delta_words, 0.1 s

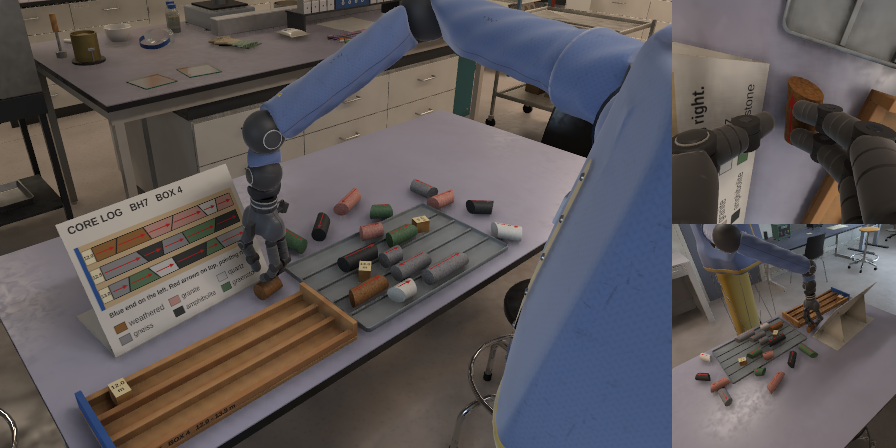R -177 792 1130, -9 99 7, 80 11 -59, 16, tips 0 -21 176, 15 18 177, -15 18 177. Base. Camera 857, 0 51 86, 100 0 0

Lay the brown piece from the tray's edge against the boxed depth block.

R right 6 down 2 near 4 tipaway 0 open 4t500500500i500504501m500504502 B500500500
